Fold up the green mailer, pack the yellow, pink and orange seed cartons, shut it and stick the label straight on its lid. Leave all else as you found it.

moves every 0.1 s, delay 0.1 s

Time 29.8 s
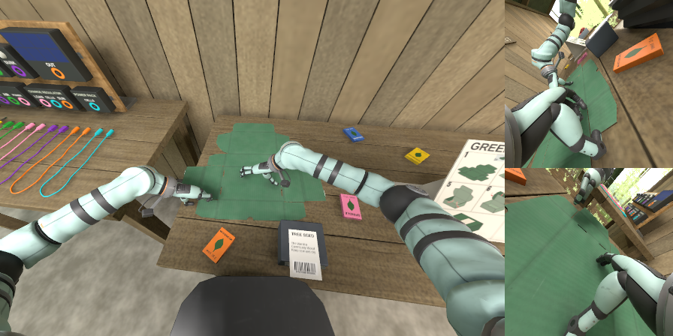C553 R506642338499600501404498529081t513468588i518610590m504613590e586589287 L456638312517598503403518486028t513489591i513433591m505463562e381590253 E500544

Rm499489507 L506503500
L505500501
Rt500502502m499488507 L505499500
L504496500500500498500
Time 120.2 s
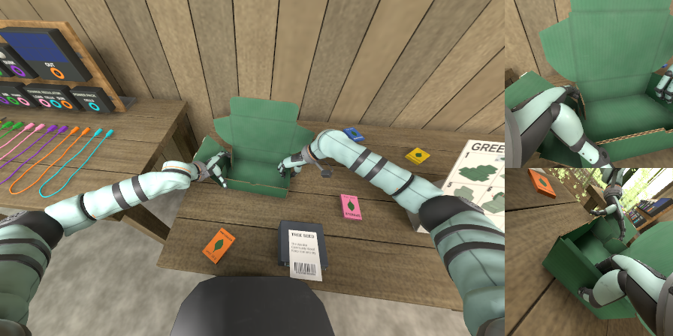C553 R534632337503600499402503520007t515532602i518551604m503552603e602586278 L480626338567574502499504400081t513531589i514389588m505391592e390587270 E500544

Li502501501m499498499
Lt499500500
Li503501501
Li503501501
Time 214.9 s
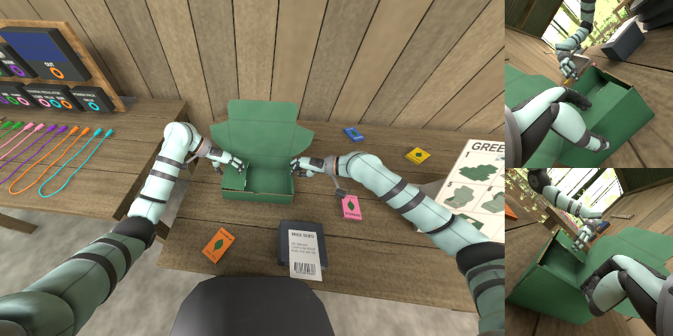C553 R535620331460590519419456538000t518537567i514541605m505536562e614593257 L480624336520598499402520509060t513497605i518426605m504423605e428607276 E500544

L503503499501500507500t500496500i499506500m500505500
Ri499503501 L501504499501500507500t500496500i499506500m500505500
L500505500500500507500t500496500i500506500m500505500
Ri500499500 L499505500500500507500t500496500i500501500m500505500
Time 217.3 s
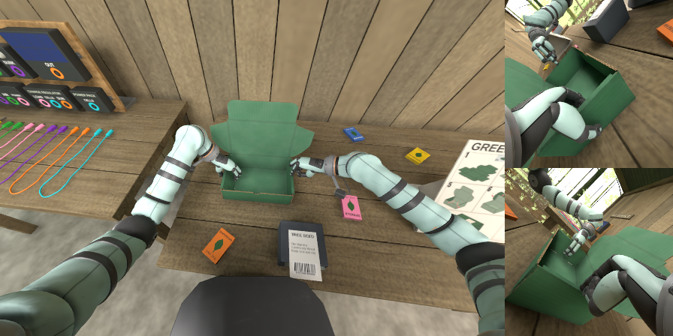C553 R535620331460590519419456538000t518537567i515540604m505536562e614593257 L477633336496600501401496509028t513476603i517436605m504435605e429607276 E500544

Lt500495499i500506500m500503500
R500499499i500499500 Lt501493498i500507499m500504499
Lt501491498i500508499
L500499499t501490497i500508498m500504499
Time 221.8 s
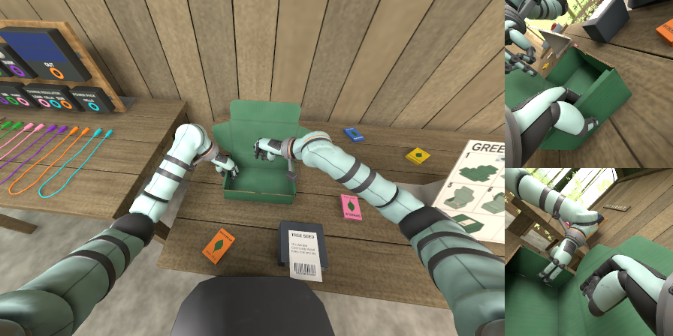C553 R502607340464590524425457551000t518537567i514541605m505536562e593595277 L477632336495600500401495509003t514464602i519449604m504448604e428605277 E500544

R456516514
R468520510
R481521506
R492515502
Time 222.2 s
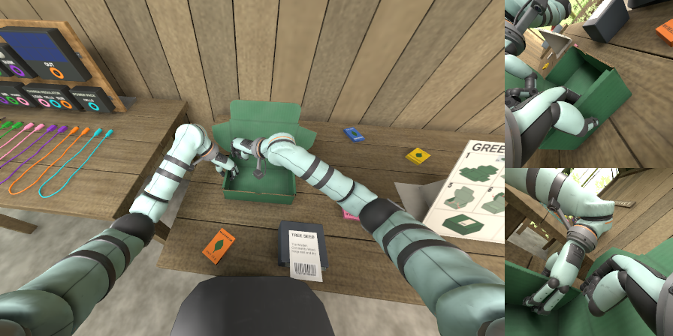C553 R484614346465590525427457552000t518537567i514541605m505536562e576598282 L477632336495600500401495509003t514464602i519449604m504448604e428605276 E500544

R498508499
R500504499 Li498523489
R501504499i500499500
R500504499
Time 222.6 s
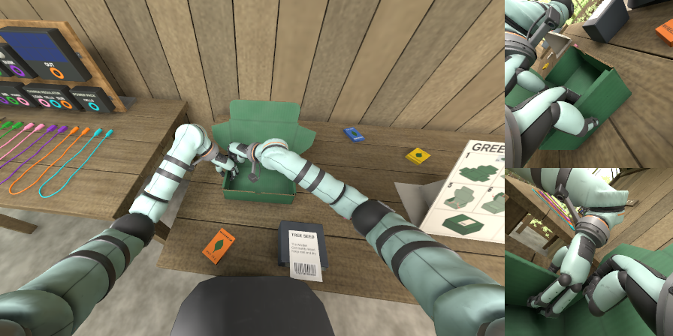C553 R481619347465590526427457552000t518537567i514541605m505536562e573600282 L477632336495600500401495509003t514464602i518449604m504448604e428606277 E500544

R500506500
hold
hold
L500499499508500499500t504470482i499521490m500508497e503510490
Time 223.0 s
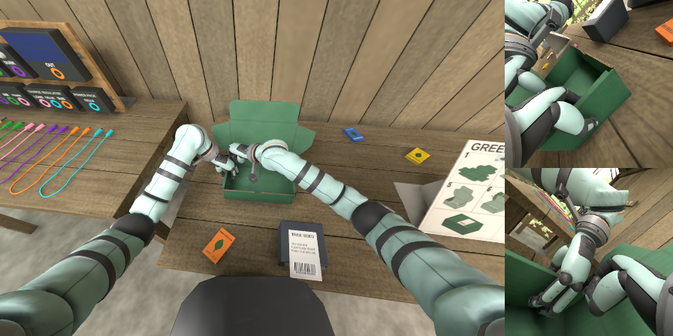C553 R481620348464590526427456552000t518537567i514541605m505536562e573600282 L477633336495600500401495509003t513464602i517449604m504448604e428606277 E500544

L500500498516501497500t503476487i500517493m500505498
L500500497518501497500t501483492i499512495m500503499
L500502497518500497500t501487494i497509496m500502499
L500503497519501497500t500489496i498507498m500501500
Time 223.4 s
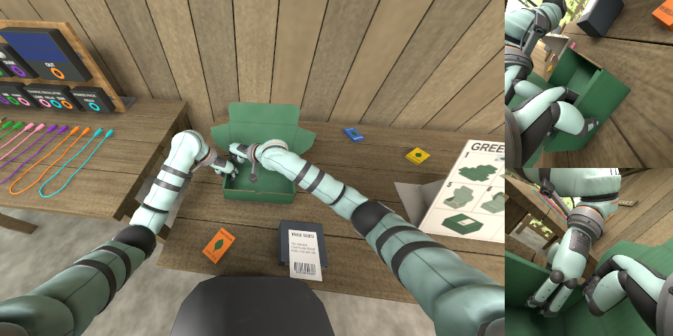C553 R481620348464590526427456552000t518537567i514540605m505536562e573600282 L477633336498598519400497509004t514465603i520449604m504448604e428612270 E500544

L500504497519501497500t500491497i499506499m499500500
L500505498518501497500t501492497i500504499
L500505499517501497500t501493497m500499500e494511475
L500504499511500498500t501494498i500503499e492505485
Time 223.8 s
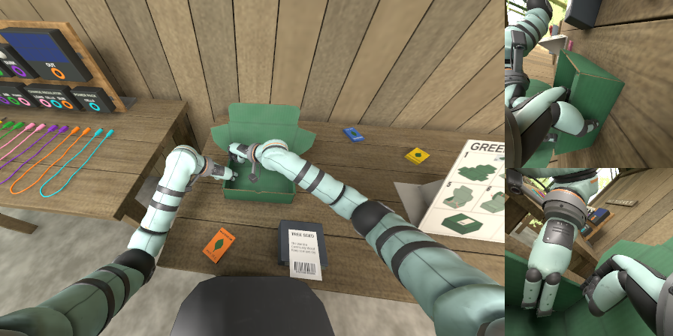C553 R481620348464590526427456552000t518537567i514541605m505536562e572600283 L477634336504587549400499510005t512466603i517449605m503447605e427620256 E500544

hold
Lt502495498m500501499
Lt502494498
Li500503499
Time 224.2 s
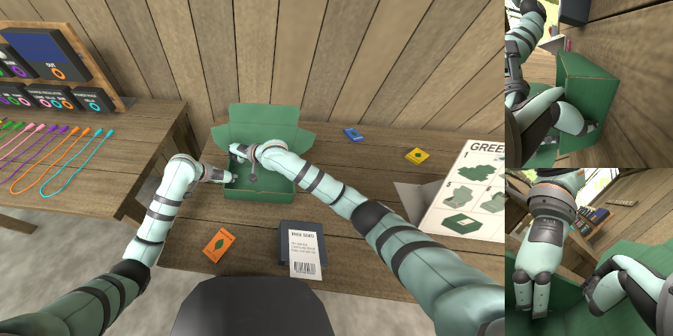C553 R481620348464590526427456552000t518537567i514541605m505536562e572600283 L477634336505584554400500509006t512466603i517448605m504447604e426620254 E500544

R500505500 L501503500t502495498
R500506500 L501504501501501500500
R500507501i500498499 L500505501502501500500t502495499i500502500
R500508501 L500506501502500500500
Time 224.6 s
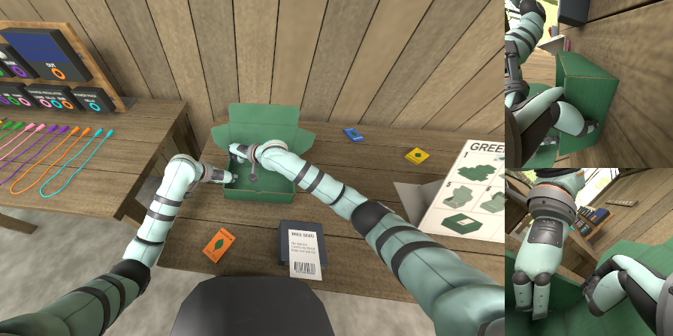C553 R481620348464590526427456552000t518537567i514541605m505536562e572600283 L477635337505583555400500510006t513467603i517449604m504447604e426620255 E500544

R500508501i500499500 L500506501m500500501
R500508501i500498499 L500507501502500500500t502494498
Ri500498499
Ri500498499 Lt501495498i500502499
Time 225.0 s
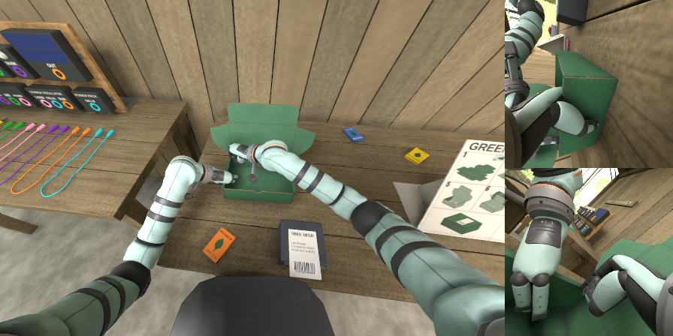C553 R481620349464590526427455552000t518537567i514541605m505536562e572600283 L477635337505582556400500509007t513467604i517449605m504447605e427621254 E500544

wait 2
Lt500497499i500501500
Ri500499499 Lt501500500i500500501
Lt500501500i500499500m500499500
Lt500502500i500498500m500498500
Lt500502500i500497500m500497500
Ri500499499 Lt500503500i500496500m500496500
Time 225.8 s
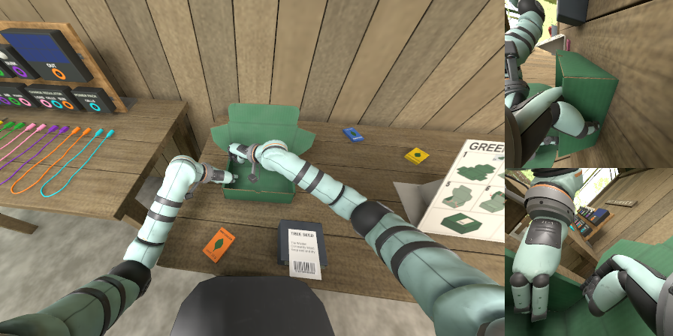C553 R481620349464589526427455552000t518537567i514540605m505536562e572600283 L477635337505583556400500509011t512470604i518447605m504446605e427621254 E500544

Ri500499499 Lt500507500i500496500m500496500
Ri500500499 Lt500507500m500498500
Ri500500499 Lt500506501
Ri500500499 Lt500504501
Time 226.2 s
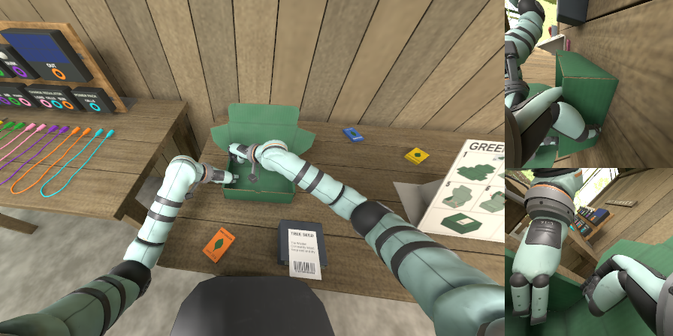C553 R481620349464589526427455552000t518537567i514540605m505536562e572600283 L477635337505583556400500509021t512477604i518443605m504442605e427621254 E500544

Ri500501499
hold
Ri500501500 Li500499501
Ri500502500
Ri500502500
Ri500503500 L499505501
R500506501i500503500 L499503501501500500500
R500504501i500503500 L499502501
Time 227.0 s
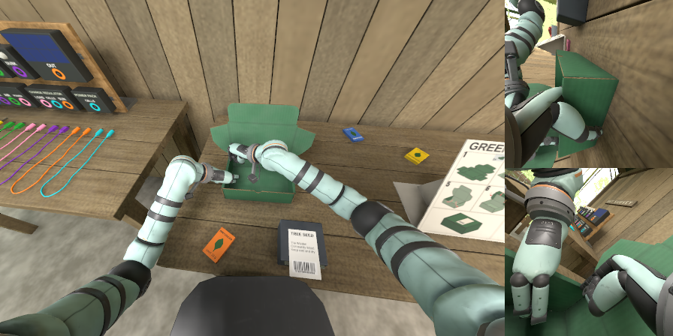C553 R481620348464590526427456552000t518537567i514541605m505536562e572600283 L477635337505583556400500509024t512479605i518442606m504442605e427621254 E500544

R500502500i499503500 L499501500501500500500
R500501500i499504500 L499499500500500500500
R500499500i499504500 L500498500
R501494499 L500497499500501500500
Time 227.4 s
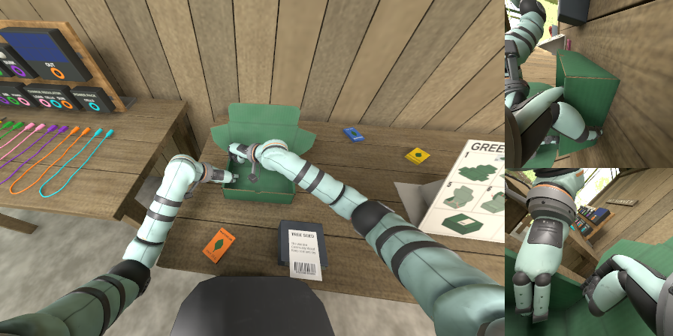C553 R481620348465590526427456552000t518537567i514541605m505536562e572600282 L477634336505583555400500509024t512479605i518442606m504442605e426620254 E500544

R502486498i499505500 L500496498499500500500
R508480491500501500500i500501500 L501495498495500501500
R519479480500502500500i500499500 L502493499489500501500
R528480472500503500500 L503491501484500501500
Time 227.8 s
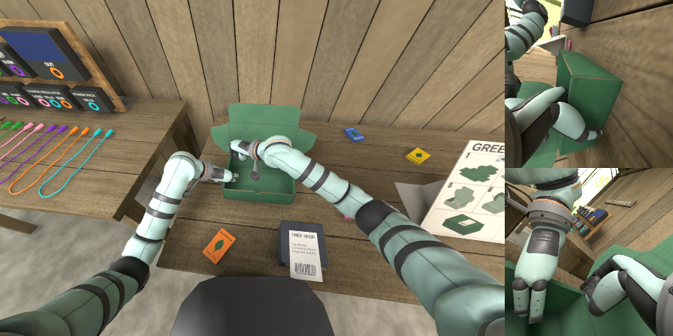C553 R484614345465590526427457553000t518537567i514540605m505536562e575599282 L477633336505587550400500510024t512479605i518442606m504442605e426619255 E500544

R531480469500503500500i500501500 L503491501483500502500
R532482469500503500500 L502492501483500502500e501484528
R533483470499504500500 L501492501483500502500e502483527
R535485473498503499500i500499500 L501493501487500501500e502485521
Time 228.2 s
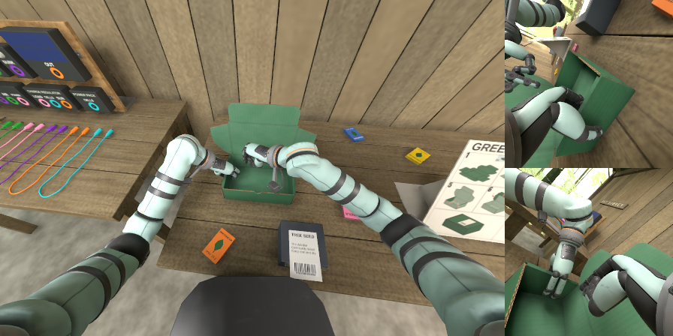C553 R499604330467590528431456558000t518537567i515540604m505536562e591601272 L478629336502597523400500510024t512479605i518442606m504442605e425611269 E500544

R537488476497501496500i500500501 L501495500494500500500
R540491479495500494500e535482488
R542492482494500494500
R543494483494500493500
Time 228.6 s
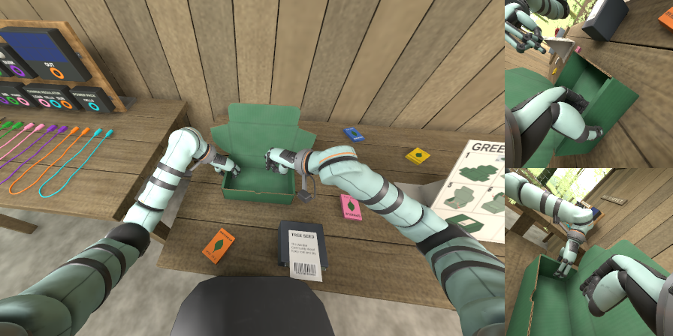C553 R517600321473594523429465561000t518537567i515539604m505536562e607594266 L478629336502598517400500509024t512479605i518442606m504442605e425609272 E500544

R543494484494500493500
R533495488495500495500
R515497494497499497500
R503499498
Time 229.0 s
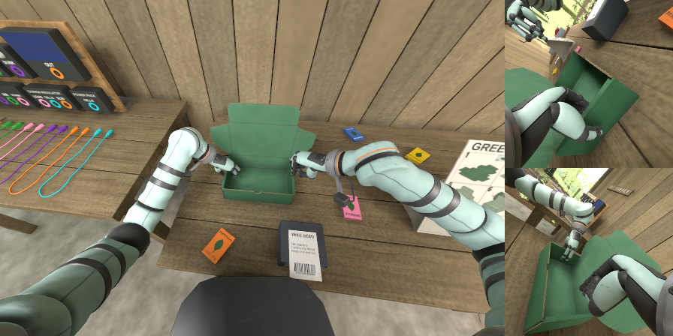C553 R531599316480596517427474563000t518537567i515539604m505536562e618584260 L478629336502598517400500509024t512479605i518442606m504442605e424609272 E500544

hold
hold
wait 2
Rt500501506i499509502m500500503
Rt499494523i498524504m499502518
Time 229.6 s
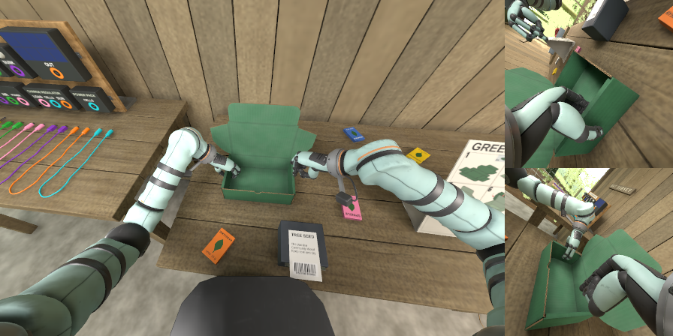C553 R531599316481597517426474562000t518537567i515539604m505536562e618584260 L478629336502598517400500510024t512479605i518442606m504442605e425609272 E500544

Rt497475535i500535503m498520535
Rt495455530i502539500m498547538
Rt496459516i504532496m499546526
Rt498473503i503521496m500535510
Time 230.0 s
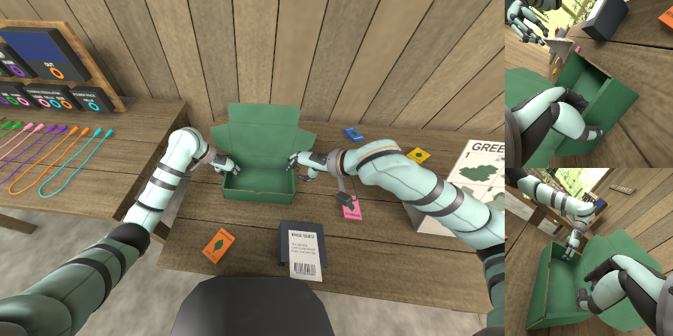C553 R531599316481597517426474562029t515519601i514568608m504552596e618584260 L478629336502598517400500509024t512479605i518442606m504442605e425609272 E500544

Rt499488498i502511497m500518500 L499499499
Rm500508499
Rt500497499
hold
